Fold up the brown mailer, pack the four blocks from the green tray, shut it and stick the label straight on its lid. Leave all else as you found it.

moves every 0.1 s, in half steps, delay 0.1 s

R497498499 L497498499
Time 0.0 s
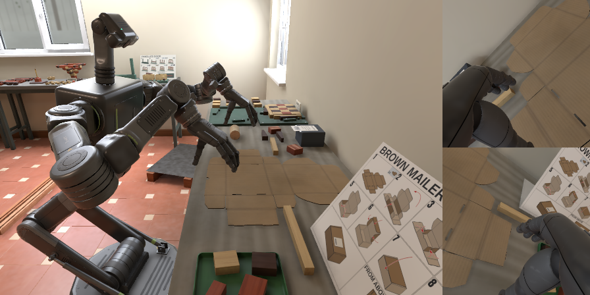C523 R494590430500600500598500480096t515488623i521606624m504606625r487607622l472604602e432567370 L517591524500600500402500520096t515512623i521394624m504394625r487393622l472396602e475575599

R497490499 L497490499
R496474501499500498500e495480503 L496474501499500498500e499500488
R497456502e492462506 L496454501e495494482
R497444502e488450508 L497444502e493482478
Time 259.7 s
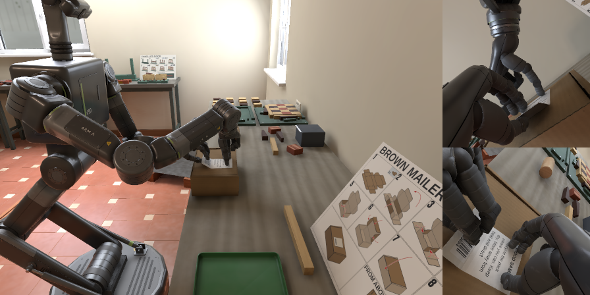C523 R503610478507600497502502600036t515521624i524571625m506572625r490540566l478539559e442580412 L483608478576565509435576505008t515467624i524444625m506444625r490457557l478459551e400620544

Lt499515499
Lt499515500r500500504l500500503
Lt499514501r500500502l500500502
Lt499514502r500500502l500500502
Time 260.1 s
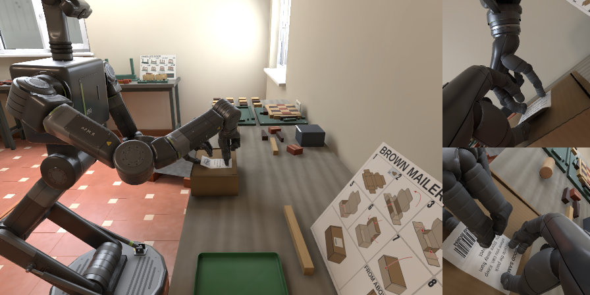C523 R503610478507600498502502600036t515521624i524572625m506572625r490540566l478539559e442580412 L484607478576564509435576505030t516475622i524431625m506431625r490459563l478460557e400620544

Lt499514502r500500502
Ri500504501 Lt499514502r500500502
Lr500501501l501500501
L486496500t499514502r500501501e501500502
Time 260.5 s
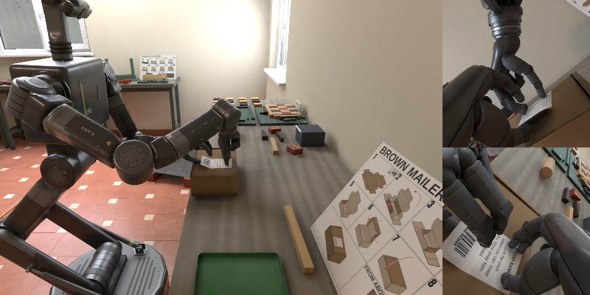C523 R503610478507600497502502600036t515521624i524572625m506572625r490540566l478539559e442580412 L483607478576564509435576505031t515477623i524431625m506431625r490459565l478461559e400620544

L467480501
L455468509
L456464525
L467468544t500492500
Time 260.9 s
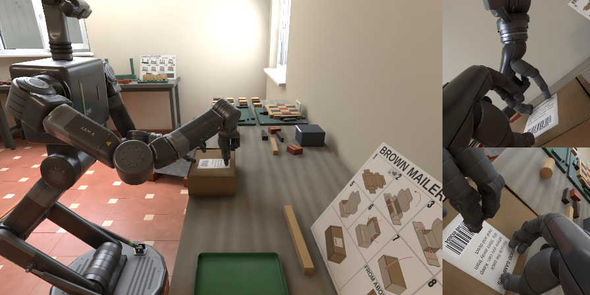C523 R503609478507600498502502600036t515521624i524573626m506572625r490540566l478539559e442580412 L477603479576565509435576505044t514490625i524431625m506431625r490460566l479461560e398621544

Ri500503500 L474474554t501487500
R500500500 L486478565t501487499e493498551
R499486498 L505478574e502492564
R496476501 L517478582e505488572
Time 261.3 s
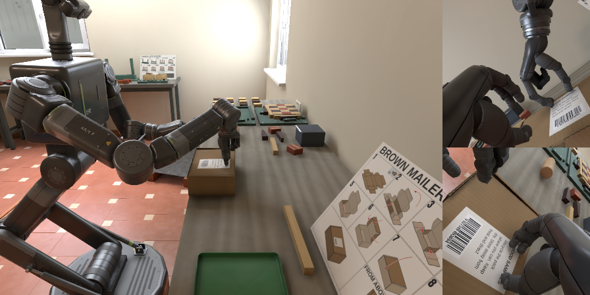C523 R502609478507600497502503600037t515521624i524574626m506572625r490540566l478539559e442580412 L472598491576565509435576505032t515478625i524431625m506431625r490460566l479461560e395621552

R488476501i500498500 L521480585e503484573
R470488501 L526482584e503480575
R450500501i500497500 L532484582e506474573
R450510501 L534486578e506470573
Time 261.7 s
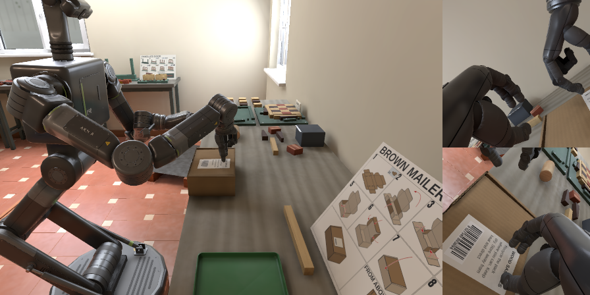C523 R500606478507600496502503600037t515521624i524574626m506572625r490540566l478539559e442579410 L477594506576565509435575505030t515476624i524431625m506431625r490460566l479461560e396618568

R468514500 L538486578
R490516500 L540486577
R498518501 L540486577
R498514501 L530488562
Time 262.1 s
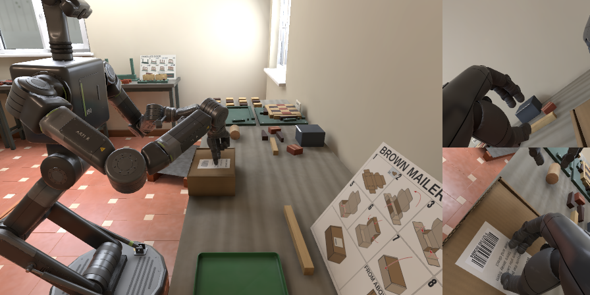C523 R493609478507600496502503600036t515521624i524572626m506572625r490540566l478539559e438583407 L486591524576565509435575505030t515476624i524431625m506431625r490460566l479461560e397611583

L514492531
R496498498i500502500
R498484497
R493474497i500502500
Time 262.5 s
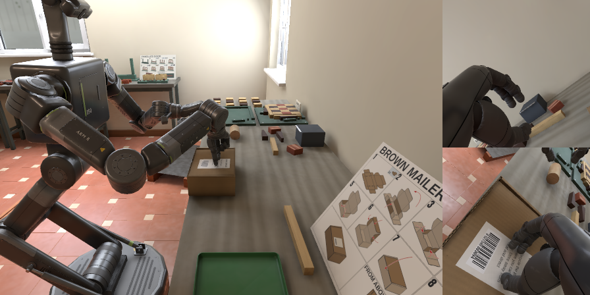C523 R493610478507600497502503600036t515521624i523572625m506572625r490540566l478539559e438584407 L489590531576565509435576505030t515476624i524431625m506431625r490460566l479461560e396607589

R487474499
R471488500
R450500501
R450510501
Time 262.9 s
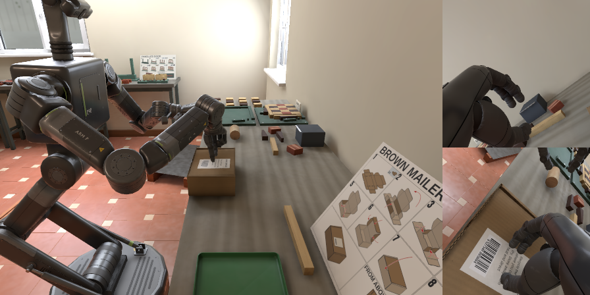C523 R489606478507600496502503600036t515521624i523573625m506572625r490540566l478539559e438583405 L489590530576565509435576505030t515476624i524431625m506431625r490460566l479461560e396608589

R468514500
R490518500
R497518499
R497514499
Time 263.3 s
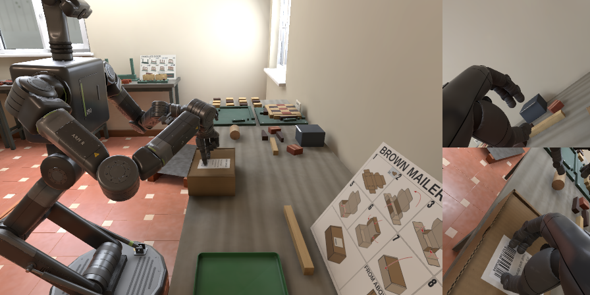C523 R484609478507600496502504600036t515521624i523573625m506572625r490540566l478539559e435586402 L489590530576565509435576505030t515476624i524431625m506431625r490460566l479461560e396608589

R497506499
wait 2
Ri501500501
L500498500
Ri501501501 L502500499
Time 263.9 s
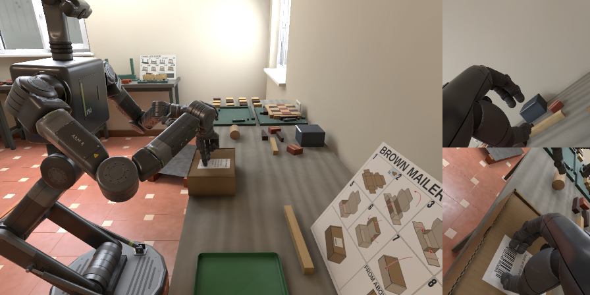C523 R484610479507600497502503600036t515521624i523572625m506572625r490540566l478539559e434587402 L489590530576565509435576505030t515476624i524431625m506431625r490460566l479461560e396608589

hold
L501500497
hold
hold
Ri501502500
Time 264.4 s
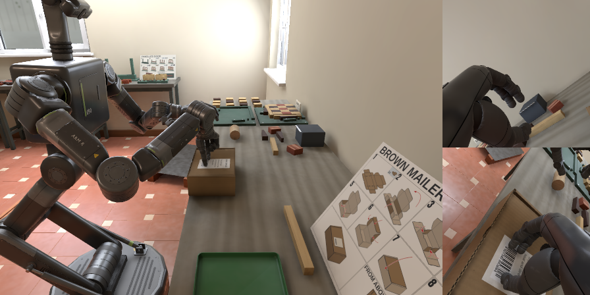C523 R484610479507600497502503600036t515521624i523571626m506572625r490540566l478539559e434587402 L489591530576565509435576505030t515476624i524431625m506431625r490460566l479461560e396608589

R498502497
R498476497
R497448492
R497428468
R498432433i499499500
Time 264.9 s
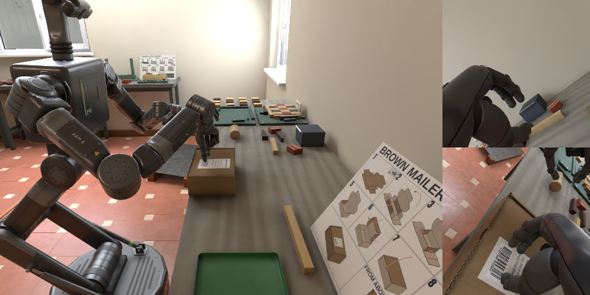C523 R484604477507600497502503600037t515521624i524573626m506572625r490540566l478539559e435585402 L489591530576565509435576505030t515476624i524431625m506431625r490460566l479461560e396608589

R501450410
R503464398
R506474395
R506476395
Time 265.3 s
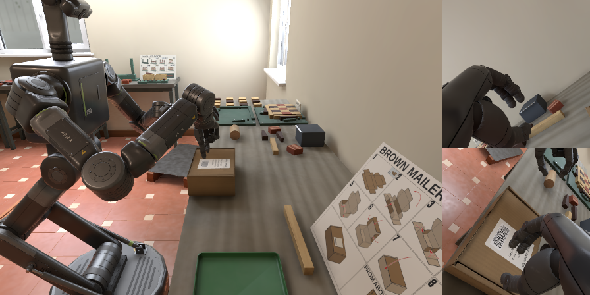C523 R484594458508600497502503600036t515521624i523572626m506572625r490540566l478539559e433579392 L489591530576565509435576505030t515476624i524431625m506431625r490460566l479461560e396608589

R507478396
R506476395
R506476395
R506476402
